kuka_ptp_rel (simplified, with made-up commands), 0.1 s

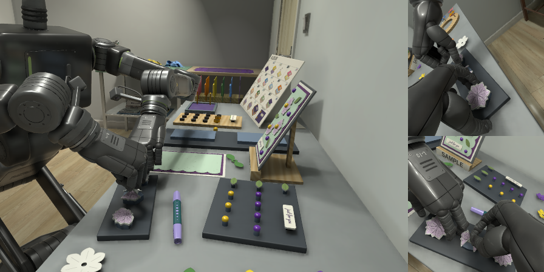R joints 80 46 -65 90 92 -62 6, 568 -149 49, -20 27 -94, 80 60 0, 0, tips 13 46 122, 17 51 123, 7 44 65, -10 42 58, -21 41 53. L joints 83 18 -74 91 71 -60 5, 524 -77 24, 3 -5 -100, -42 90 -6, 67, tips 15 -6 125, 24 -88 126, 6 -88 125, -10 -40 66, -22 -39 59. Torso joints 180. Base. Camera 956 -508 325, -50 80 -32, 84 54 3

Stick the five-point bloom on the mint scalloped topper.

R: PTP_REL {A1 0.16, A2 -0.01, A3 0.13, A4 -0.26, A5 0.19, A6 -0.25, A7 -0.22}
R: SET_thumb({thumb_x -0.3, thumb_y -9.3, thumb_z 2.0})
R: SET_index({index_x -1.0, index_y 7.0, index_z 2.0})
R: SET_middle({middle_x 0.0, middle_y -2.0, middle_z 1.6})
R: SET_ring({ring_x 0.1, ring_y 0.4, ring_z 3.5})
R: SET_little({little_x 0.2, little_y -1.0, little_z 4.2})
L: GRIP(66.5)
